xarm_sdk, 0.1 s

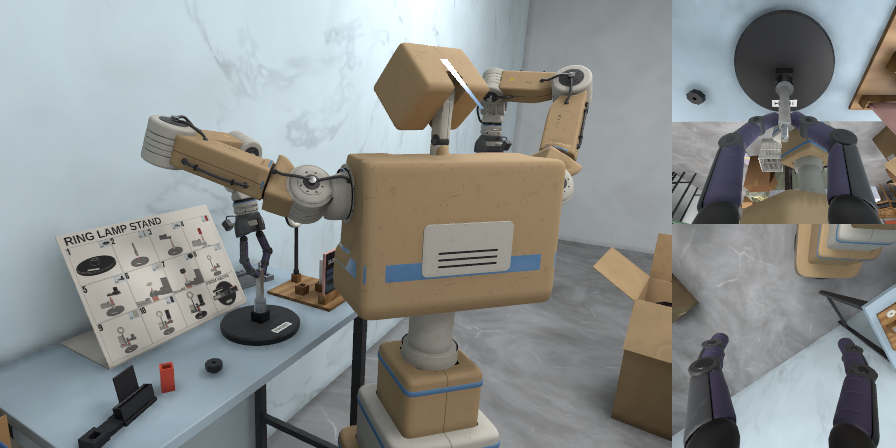R 353 -337 329, 0 0 -100, 0 100 0, 126, tips 0 -74 146, 0 74 147. L 236 353 148, -18 -16 -97, 70 -72 -1, 8, tips 0 14 144, 0 -11 145. Base. Camera -863 482 555, 93 -27 -25, -27 -96 3
right.set_servo_cartesian([352.7, -336.8, 329.0, 179.9, 0.1, 180.0])
right.set_gripper_position(850)
right.move_thumb(0.0, -74.4, 146.1)
right.move_index(0.0, 73.6, 146.7)
left.set_servo_cartesian([236.5, 353.1, 148.2, -179.4, 14.0, 44.2])
left.set_gripper_position(55)
left.move_thumb(0.0, 13.6, 143.9)
left.move_index(0.0, -11.2, 144.7)
base.move(0.0, 0.0, 0.0)

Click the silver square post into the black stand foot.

right.set_servo_cartesian([352.8, -336.9, 328.6, 179.8, 0.1, 180.0])
left.set_servo_cartesian([236.6, 353.2, 148.1, -179.4, 14.1, 44.3])
left.set_gripper_position(91)
left.move_thumb(0.0, 17.6, 143.9)
left.move_index(0.0, -14.8, 144.7)
base.move(0.2, -0.2, 0.0)
